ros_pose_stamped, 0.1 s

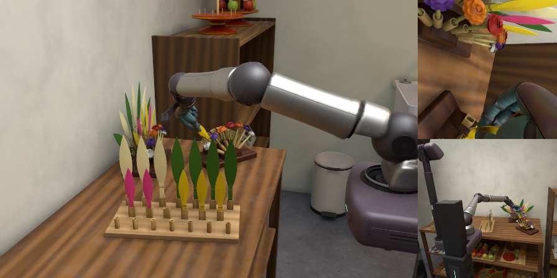R 653 -351 147, -47 -44 -77, 80 -57 -16, 0, tips 17 41 124, 21 54 123, 4 52 120, -10 40 67, -22 39 60. Base. Camera 220 934 619, 27 -89 -35, -96 -29 -1
pose: {position: {x: 0.6534, y: -0.3513, z: 0.1470}, orientation: {x: 0.823, y: 0.455, z: -0.331, w: 0.083}}
gripper: {position: 0.0000}
thumb: {thumb_x: 0.0174, thumb_y: 0.0408, thumb_z: 0.1240}
index: {index_x: 0.0214, index_y: 0.0540, index_z: 0.1227}
middle: {middle_x: 0.0040, middle_y: 0.0517, middle_z: 0.1199}
ring: {ring_x: -0.0098, ring_y: 0.0401, ring_z: 0.0666}
little: {little_x: -0.0216, little_y: 0.0392, little_z: 0.0601}
base: {forward: 0.0000, left: 0.0000, turn_left: 0.000}

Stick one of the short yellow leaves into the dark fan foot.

pose: {position: {x: 0.6576, y: -0.3448, z: 0.1563}, orientation: {x: 0.823, y: 0.454, z: -0.332, w: 0.082}}
gripper: {position: 0.0002}
thumb: {thumb_x: 0.0173, thumb_y: 0.0388, thumb_z: 0.1240}
index: {index_x: 0.0214, index_y: 0.0560, index_z: 0.1227}
middle: {middle_x: 0.0030, middle_y: 0.0538, middle_z: 0.1199}
ring: {ring_x: -0.0099, ring_y: 0.0401, ring_z: 0.0668}
little: {little_x: -0.0214, little_y: 0.0393, little_z: 0.0602}
base: {forward: 0.0000, left: -0.0001, turn_left: 0.000}
